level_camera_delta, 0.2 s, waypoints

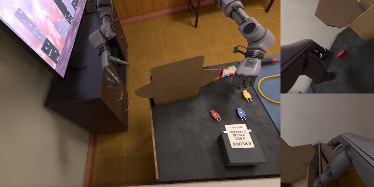R -197 516 454, 77 53 -37, -42 -3 -91, 96, tips 15 -12 123, 26 105 124, 5 106 125, -16 106 122, -40 102 103. L 316 618 358, -11 87 -48, 63 44 64, 17, tips 15 -24 124, 22 -69 125, 5 -43 74, -11 -40 66, -27 -38 60. Base. Camera 700, -17 83 53, 98 20 0

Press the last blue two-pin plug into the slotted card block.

R500500500t500500500i500500500r500500500 L504511474483517476499t500500500i500500500m500500500r500500499l500500500 B500500500
